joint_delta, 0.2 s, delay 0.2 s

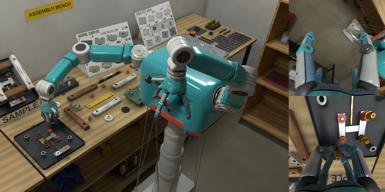R joints 66 68 -73 74 -87 77 -111, 518 -457 93, 0 0 -100, 64 -77 0, 16, tips 0 -13 123, 15 0 123, 0 16 124, -13 0 123. L joints 140 53 -102 59 -47 116 -54, 434 237 576, 0 0 -100, 0 -100 0, 126, tips 0 73 123, 73 0 123, 0 -73 123, -73 0 123. Torso joints 517. Base. Camera 1109 690 1240, -60 -51 -62, -68 73 6

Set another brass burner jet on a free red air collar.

R505447496432489494408485t501509495i486501493m503486493r505501498 B500500500
